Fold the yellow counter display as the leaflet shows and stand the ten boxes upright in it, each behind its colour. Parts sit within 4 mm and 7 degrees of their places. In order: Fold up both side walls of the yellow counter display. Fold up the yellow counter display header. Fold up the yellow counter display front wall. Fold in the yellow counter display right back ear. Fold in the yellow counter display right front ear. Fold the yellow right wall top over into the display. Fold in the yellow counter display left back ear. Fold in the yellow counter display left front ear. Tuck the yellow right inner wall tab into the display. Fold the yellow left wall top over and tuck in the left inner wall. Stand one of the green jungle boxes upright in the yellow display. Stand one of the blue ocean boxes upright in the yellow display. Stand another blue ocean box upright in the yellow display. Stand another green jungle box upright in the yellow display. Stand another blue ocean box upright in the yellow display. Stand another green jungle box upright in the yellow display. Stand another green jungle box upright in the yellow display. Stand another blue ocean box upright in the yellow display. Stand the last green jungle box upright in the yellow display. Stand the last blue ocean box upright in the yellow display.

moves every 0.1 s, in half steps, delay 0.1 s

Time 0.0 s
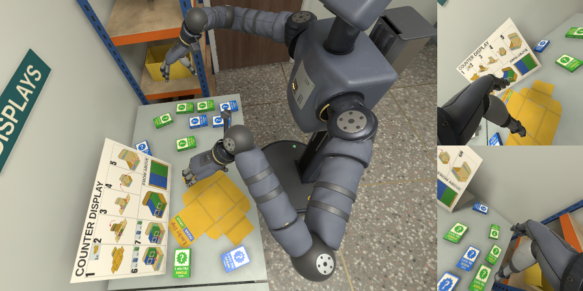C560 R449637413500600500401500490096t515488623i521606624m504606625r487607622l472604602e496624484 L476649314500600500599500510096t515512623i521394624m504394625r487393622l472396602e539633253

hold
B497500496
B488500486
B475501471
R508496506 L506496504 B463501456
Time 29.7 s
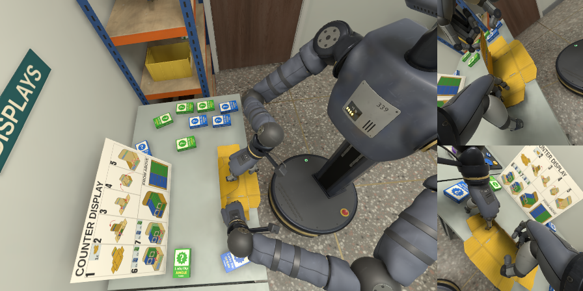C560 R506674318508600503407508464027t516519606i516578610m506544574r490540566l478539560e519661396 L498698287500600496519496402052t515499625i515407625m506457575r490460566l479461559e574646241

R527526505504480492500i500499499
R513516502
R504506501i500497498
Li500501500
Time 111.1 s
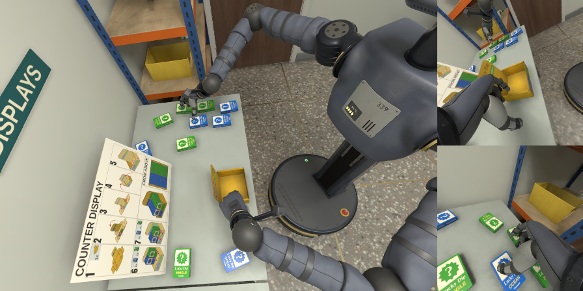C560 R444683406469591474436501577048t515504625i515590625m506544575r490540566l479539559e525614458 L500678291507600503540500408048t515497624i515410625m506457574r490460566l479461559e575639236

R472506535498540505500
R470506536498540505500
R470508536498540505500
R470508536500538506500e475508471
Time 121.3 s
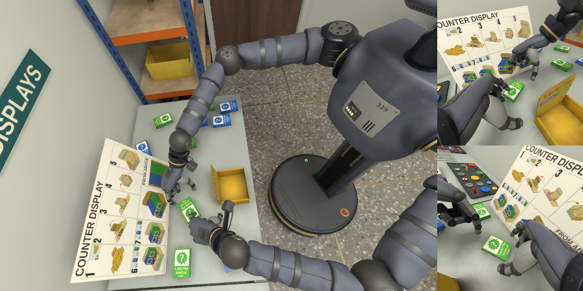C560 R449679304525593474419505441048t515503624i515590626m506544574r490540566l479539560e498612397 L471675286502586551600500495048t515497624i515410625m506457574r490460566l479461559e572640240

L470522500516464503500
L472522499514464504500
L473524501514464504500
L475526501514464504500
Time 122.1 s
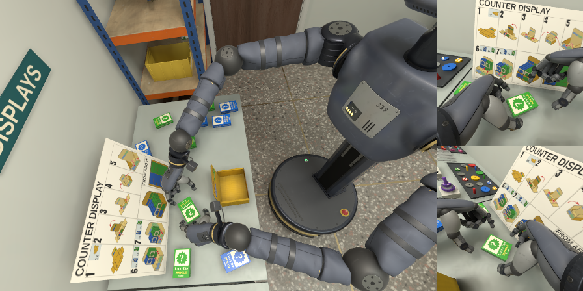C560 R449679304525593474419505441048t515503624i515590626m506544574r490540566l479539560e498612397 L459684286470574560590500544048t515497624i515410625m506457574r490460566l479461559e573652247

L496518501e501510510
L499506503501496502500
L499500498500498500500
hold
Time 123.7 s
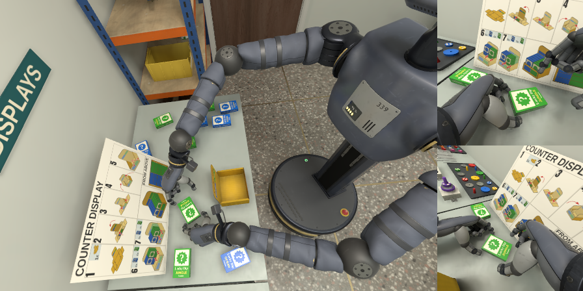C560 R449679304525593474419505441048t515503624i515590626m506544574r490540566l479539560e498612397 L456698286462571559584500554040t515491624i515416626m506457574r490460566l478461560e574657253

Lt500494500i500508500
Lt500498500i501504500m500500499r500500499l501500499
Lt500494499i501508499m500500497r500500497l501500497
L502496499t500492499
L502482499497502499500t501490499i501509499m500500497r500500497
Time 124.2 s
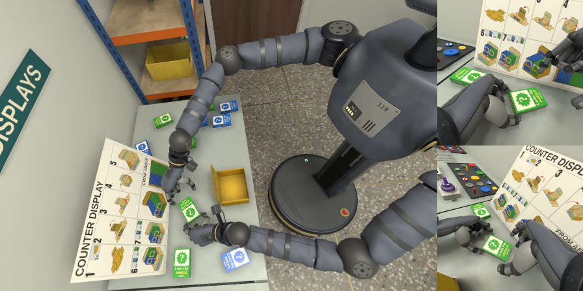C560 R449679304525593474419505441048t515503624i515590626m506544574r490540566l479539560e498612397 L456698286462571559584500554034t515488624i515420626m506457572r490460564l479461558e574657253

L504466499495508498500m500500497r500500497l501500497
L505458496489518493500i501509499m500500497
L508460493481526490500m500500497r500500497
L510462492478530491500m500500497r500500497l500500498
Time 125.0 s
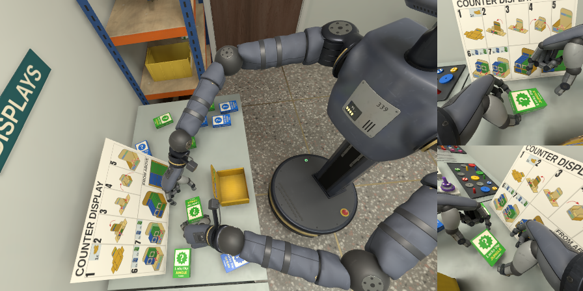C560 R449679304525593474419505441048t515503624i515590626m506544574r490540566l479539560e498612397 L461685283487586549597500525034t515488624i515421625m506457566r490460558l479461553e569644245

L520472491475530496500e494464483
L524472489476530498500m500499498r499499499l500499499
L525472487476532498500
L526474489477532500500
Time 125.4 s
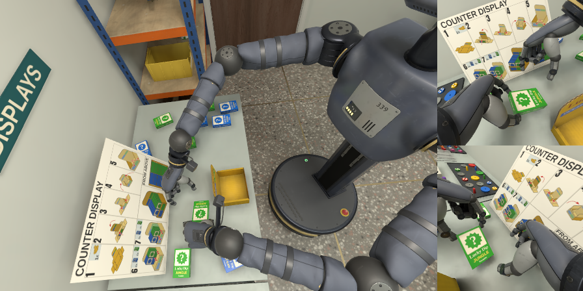C560 R449679304525593474419505441048t515503624i515590626m506544574r490540566l479539560e498612397 L465680281497593536600501505034t515488624i515421625m506456563r490459557l479460552e568637241

L527474486477530502500m500499500r500499499l500499499
L529478487477530502500
L530476489476532504500
L532476489477532506500
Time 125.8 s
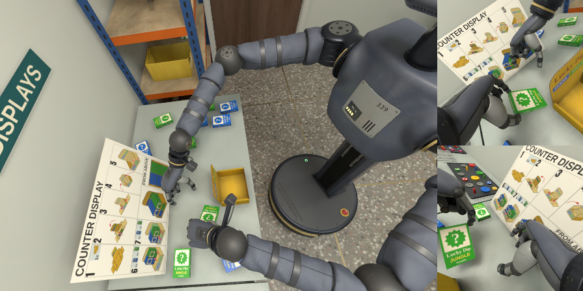C560 R449679304525593474419505441048t515503624i515590626m506544574r490540566l479539560e498612397 L472674277503598517598500479035t515488624i515421625m506455563r490458556l478459551e569632238

L533476492477530506500
L537476495479530507500
L537476502480532509500
L537476508478532510500
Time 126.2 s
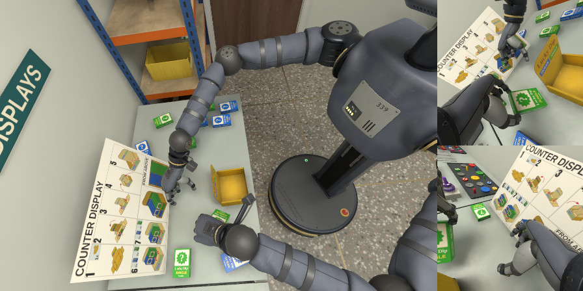C560 R449679304525593474419505441048t515503624i515590626m506544574r490540566l479539560e498612397 L479669275499600500590501457035t515488624i515421625m506455563r490458556l478459551e573629233

L538476516479530512500e518480479
L535478528481530513500
L530482536481530513500
L524486543482532515500
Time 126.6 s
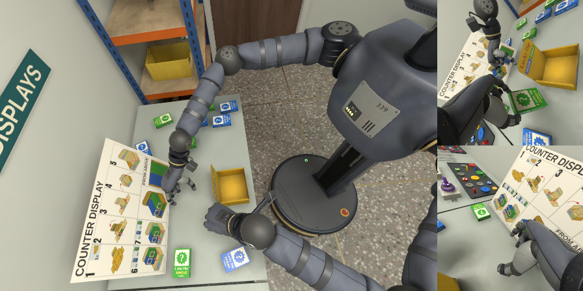C560 R449679304525593474419505441048t515503624i515590626m506544574r490540566l479539560e498612397 L486665278490599487580500440035t515488624i515421625m506455563r490458556l478459551e577625229

L521490548485532516500
L518492551485530516500
L514494552485530518500
L512494553488532519500
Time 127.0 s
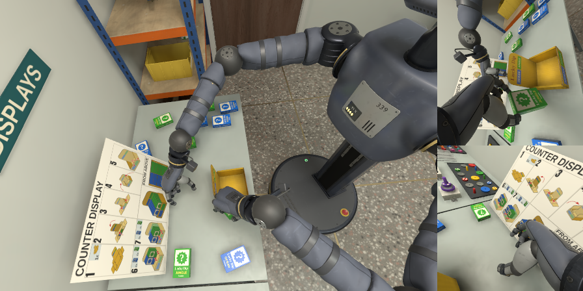C560 R449679304525593474419505441048t515503624i515590626m506544574r490540566l479539560e498612397 L490662288473594478562500422035t515488624i515421625m506455563r490458556l478459551e577625228

L511498555488532519500
L509500556488530521500
L510500558490530520500
L508500559493532522500
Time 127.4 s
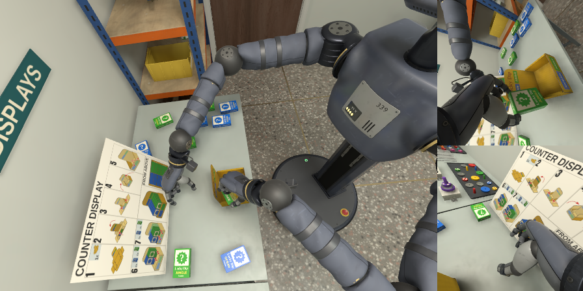C560 R449679304525593474419505441048t515503624i515590626m506544574r490540566l479539560e498612397 L491661300454586479542500409035t515488624i515421625m506455563r490458556l478459551e576627230

L507502561493532522500
L505504562494530524500
L501504561495528523500
L493508551496524518500
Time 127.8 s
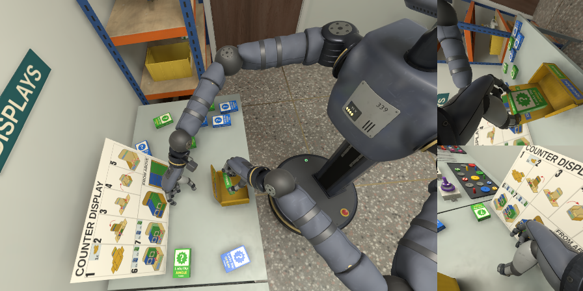C560 R449679304525593474419505441048t515503624i515590626m506544574r490540566l479539560e498612397 L492661314436576487521500402035t515488624i515421625m506455563r490458556l478459551e574629233

L487512536498516511500e483502517
L490508519500508506500
L494504506
hold
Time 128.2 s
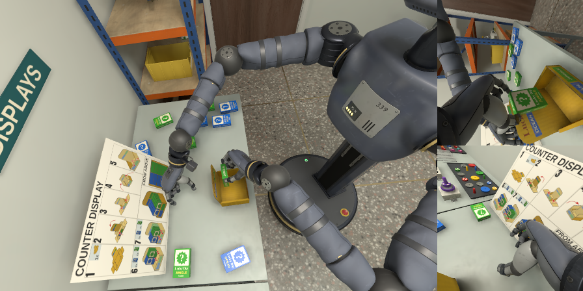C560 R449679304525593474419505441048t515503624i515590626m506544574r490540566l479539560e498612397 L490663321429570493510500401035t515488624i515421625m506455563r490458556l478459551e571631236

hold
hold
L489514504
L479532507499502498500
L484554508
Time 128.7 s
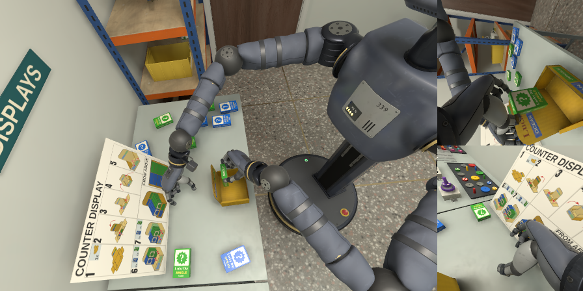C560 R449679304525593474419505441048t515503624i515590626m506544574r490540566l479539560e498612397 L489663321429570493510500401035t515488624i515421625m506455563r490458556l478459551e570631236

L492564507500500500500
L498556505
L498536505
L495520504
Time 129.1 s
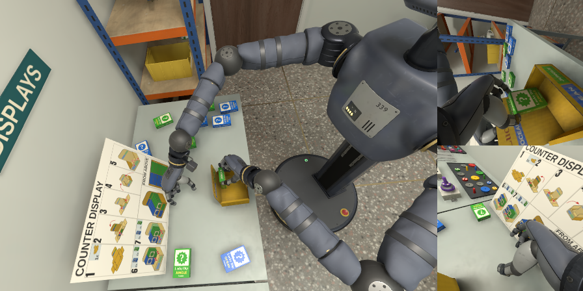C560 R449679304525593474419505441048t515503624i515590626m506544574r490540566l479539560e498612397 L486676322430571493510500400035t515488624i515421625m506455563r490458556l478459551e570637240

L492510503
L494504500
L498502501t501493500i500506500r500499500
L500502500t500498500i500502500
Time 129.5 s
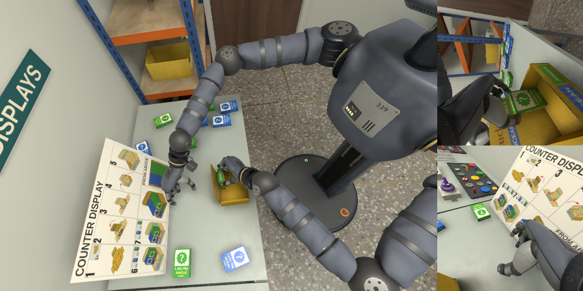C560 R449679304525593474419505441048t515503624i515590626m506544574r490540566l479539560e498612397 L485679323430571493510500400035t515488624i515421625m506455563r490458556l478459551e569639241

L500500500t500501500i500499500r500501500
Lt500502500i500498500r500501500
Lt500503500i500497500
Lt500504500i500496500
Lt500504500i500495500m500501505r500500503l500501501
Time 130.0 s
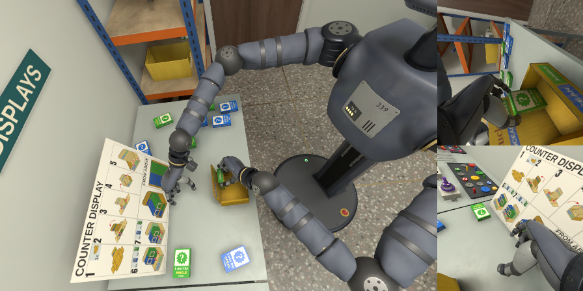C560 R449679304525593474419505441048t515503624i515590626m506544574r490540566l479539560e498612397 L485679323430571493510500400039t515490624i515417626m506455563r490458556l478459551e569639241

Lt500502500i500497500m500502507r500501503l501502505
Lm500502507r500501507
Lm500500506
Lm500500505l500500505
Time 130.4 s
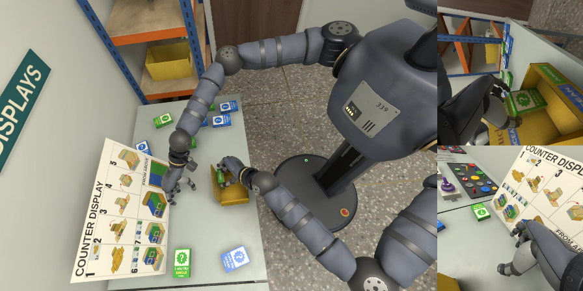C560 R449679304525593474419505441048t515503624i515590626m506544574r490540566l479539560e498612397 L485679323430571493510500400042t515493624i515414626m506457570r490459561l479461555e569639241

Lr500501503
Lm500500502r500500502
R503498503500498500500 L502498499r500500502
R513488519498492501500 L516482497498502501500
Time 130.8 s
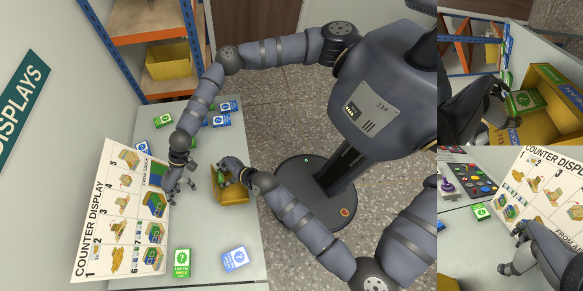C560 R449679304525593474419505441048t515503624i515590626m506544574r490540566l479539560e498612397 L485679323430571493510500400043t515493624i515414626m506457574r490460565l478461559e569639241

R526476537494486502500 L533464492496506499500r500500501
R541464562489478504500e506488589 L558456477492512496500
R553456577486472503500 L576458458488516496500
R557450584485470501500 L585470442486520496500
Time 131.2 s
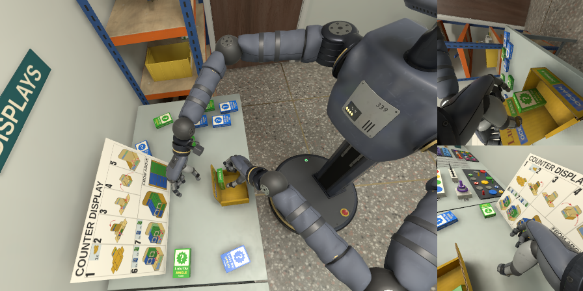C560 R454675311526593473426501433048t515503624i515590626m506544574r490540566l479539560e498610409 L491673321430571494505497400043t515493624i515414626m506457574r490460566l478461559e572634236

R561450582485468501500 L587482433484520497500
R565454581485468501500 L585492427484520497500
R572460578485470499500e544506593 L584496426484522497500
R579466574486472496500 L584498426484522497500
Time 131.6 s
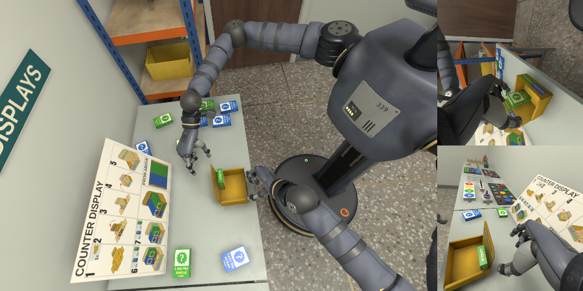C560 R469663331531590469444491418048t515503624i515590626m506544574r490540566l479539560e505612432 L512669305430572496489485402043t515493624i515414626m506457574r490460566l478461559e586624223

R584470570486472496500 L584496426485520499500
R587474567488472496500 L584498426485520499500
R589476566488472496500 L584498426485522499500
R589476564488474496500 L584498426485522499500
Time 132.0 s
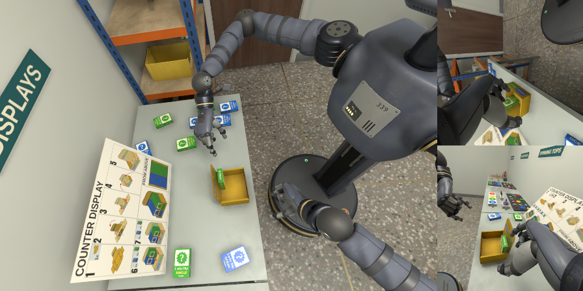C560 R487657345539586467461483410048t515503624i515590626m506544574r490540566l479539560e516613449 L529668290430572499474474407043t515493624i515414626m506457574r490460566l478461559e607617214

R588478562490476495500 L583498428485520501500
R573480550492480496500 L568498442488516502500
R554486538494484496500 L550498457490512501500
R526494520 L525500474
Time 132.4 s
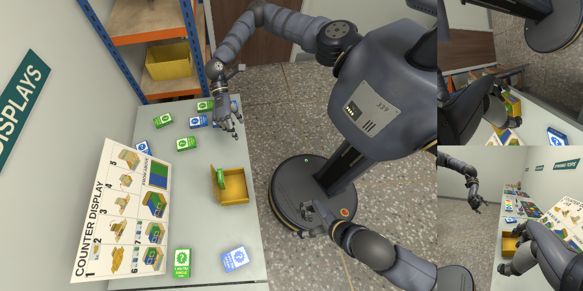C560 R504652357545583468475477406048t515503624i515590626m506544574r490540566l479539560e528612461 L545667276429571502463465414043t515493624i515414626m506457574r490460566l478461559e629612212

R506500506
hold
R500500500
B499500499
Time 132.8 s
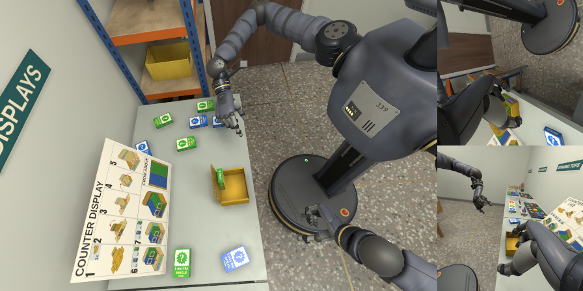C560 R506652359547582468477477406048t515503624i515590626m506544574r490540566l479539560e530611463 L547667274429571502461464415043t515493624i515414626m506457574r490460566l478461559e634611212

B492500491
R500500500 B480500477
L503498503500502500500 B466501459
R507496508 B454502445
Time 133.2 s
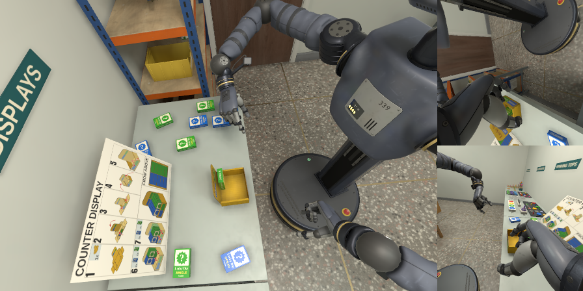C560 R511652365546582467473477406048t515503624i515590626m506544574r490540566l479539560e536611467 L548668279430571505458464417043t515493624i515414626m506457574r490460566l478461559e634611213

L506496506 B445503435
R506498504 L503498503 B441504431
B441504431
L499500498 B444503437
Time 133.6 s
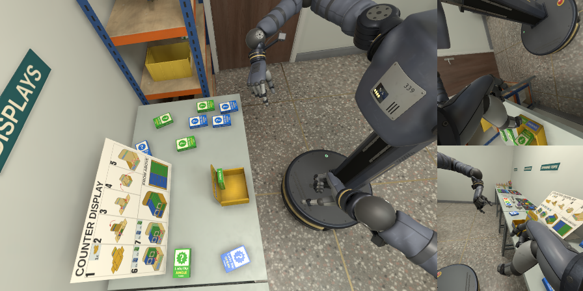C560 R539652394538582458455477414048t515503624i515590626m506544574r490540566l479539560e580611487 L558667302432571519442464427043t515493624i515414626m506457574r490460566l478461559e628611219

B451503446
R499500496500500500500 B462502456
L497502497 B476501472
R492502496 B491501489
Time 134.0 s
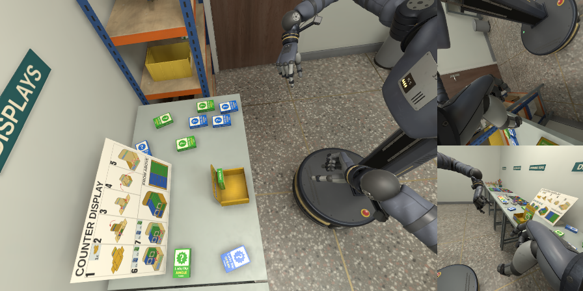C560 R565651412531582452442476422048t515503624i515590626m506544574r490540566l479539560e623611498 L570667318436571529431463437043t515493624i515414626m506457574r490460566l478461559e625611226

L494504494 B504501491
B516500480
L496502501 B526500463
L496500508 B536499449
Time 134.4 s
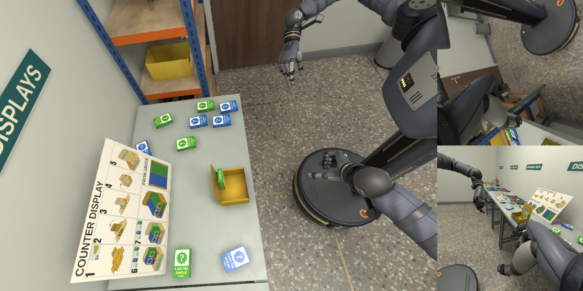C560 R564652415529583452439477424048t515503624i515590626m506544574r490540566l479539560e628611499 L565667321437571532429464440043t515493624i515414626m506457574r490460566l478461559e621611228

B544498439
R497502503 B550497430
B554497425
B556496423
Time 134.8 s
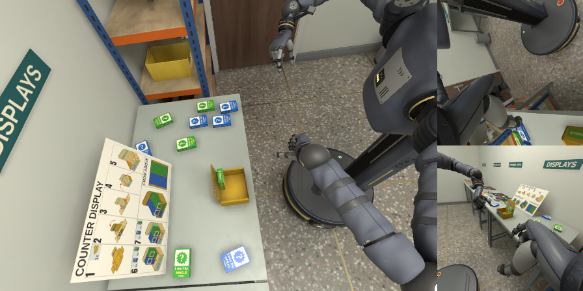C560 R556652432521582448428477434048t515503624i515590626m506544574r490540566l479539560e634611505 L543667339443571541420464452043t515493624i515414626m506457574r490460566l478461559e581611238

B555496424
B552496428
B548497436
B541497445
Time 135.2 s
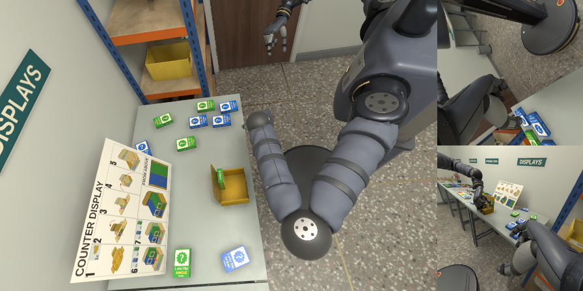C560 R551652459508582444414477454048t515503624i515590626m506544574r490540566l479539560e643611511 L515667372455571554411464473043t515493624i515414626m506457574r490460566l478461559e533611263

B532498457
B521499471
R503498497 B511499488
L504498494 B503499501
